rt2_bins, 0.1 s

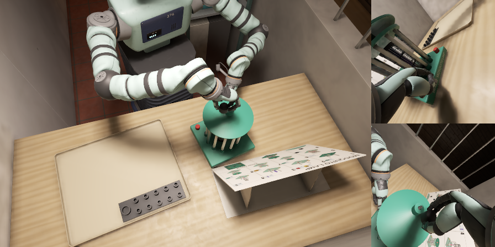R 589 -14 300, -1 -1 -100, 46 89 -1, 24, tips 12 20 104, 21 56 106, 5 57 105. L 464 104 35, 3 -4 -100, -70 72 -5, 0, tips 28 -66 80, 24 -93 102, 4 -34 54. Base. Camera 905 -325 1000, -41 22 -89, 49 87 -1

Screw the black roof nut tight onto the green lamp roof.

0 126 138 129 129 128 140 226 128 128 128 128 128 128 128 128 128 128 128 128 128 128 128 255 128 128 128 128 128 128 128 128 128 128 128 128
